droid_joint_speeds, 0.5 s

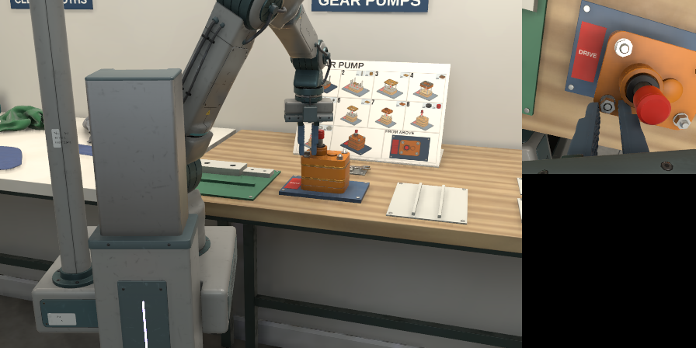R joints -63 -27 -97 119 -31 61 -21, 314 -295 105, 0 0 -100, 4 -100 0, 18. Torso joints 448. Camera -1068 -212 492, 95 2 -31, 2 -100 -1

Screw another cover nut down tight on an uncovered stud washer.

[-0.20, 0.34, -0.39, 0.02, 0.38, -0.16, 1.30, 1.00, 0.000]
